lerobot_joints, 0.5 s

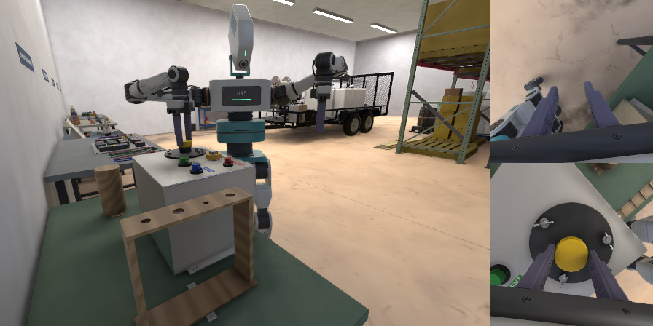R joints 97 59 -82 113 -81 101 169, 411 -269 347, 0 0 -100, -91 41 0, 57. L joints 131 50 -123 97 -65 87 -70, 462 290 389, 0 0 -100, 95 -33 0, 47. Torso joints 397. Base. Camera 1362 -122 522, -95 10 -28, 11 99 -2
{"right_j1.pos": 96.7, "right_j2.pos": 59.0, "right_j3.pos": -82.3, "right_j4.pos": 112.6, "right_j5.pos": -81.5, "right_j6.pos": 101.1, "right_j7.pos": 168.5, "right_grip.pos": 45, "left_j1.pos": 130.6, "left_j2.pos": 49.8, "left_j3.pos": -122.6, "left_j4.pos": 97.2, "left_j5.pos": -65.3, "left_j6.pos": 87.4, "left_j7.pos": -69.6, "left_grip.pos": 36, "t1.pos": 397.1, "forward.pos": 0.0, "left.pos": 0.0, "turn_left.pos": 0.0}

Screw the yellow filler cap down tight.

{"right_j1.pos": 97.1, "right_j2.pos": 59.0, "right_j3.pos": -82.7, "right_j4.pos": 112.8, "right_j5.pos": -81.3, "right_j6.pos": 100.8, "right_j7.pos": 165.1, "right_grip.pos": 54, "left_j1.pos": 130.6, "left_j2.pos": 49.8, "left_j3.pos": -122.6, "left_j4.pos": 97.3, "left_j5.pos": -65.4, "left_j6.pos": 87.4, "left_j7.pos": -69.6, "left_grip.pos": 36, "t1.pos": 397.5, "forward.pos": 0.1, "left.pos": 0.1, "turn_left.pos": 0.0}
